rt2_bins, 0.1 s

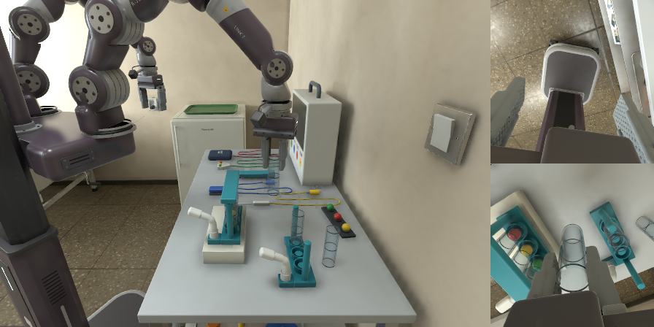R 220 -586 220, 1 1 -100, 20 -98 -1, 29. L 411 46 268, 0 0 -100, 0 -100 0, 94. Base. Camera -334 -841 482, 78 48 -40, 52 -86 -1

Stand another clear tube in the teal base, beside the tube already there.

0 115 115 127 128 128 141 187 128 128 128 128 128 128 0 128 128 128
